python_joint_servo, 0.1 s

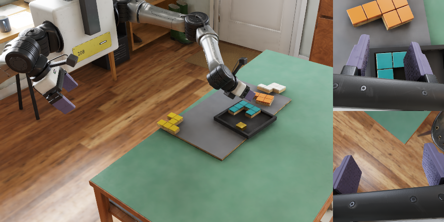R joints 80 72 -50 100 -73 93 -13, 488 -409 1122, 29 43 -86, 72 -69 -10, 94. L joints 85 18 -100 62 -133 98 116, 700 245 881, 27 71 -66, 94 -34 2, 53. Torso joints 325. Base. Camera 1321 -914 1692, -55 61 -57, 76 65 -5
right.servo_j([1.405, 1.264, -0.867, 1.749, -1.271, 1.626, -0.224])
right.gripper.move(0.094)
left.servo_j([1.482, 0.317, -1.747, 1.081, -2.328, 1.719, 2.033])
left.gripper.move(0.053)
torso.move(0.325)
base.move(0.000, 0.000, 0.000)

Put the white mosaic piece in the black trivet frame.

left.servo_j([1.498, 0.438, -1.735, 1.208, -2.331, 1.592, 1.935])
left.gripper.move(0.093)
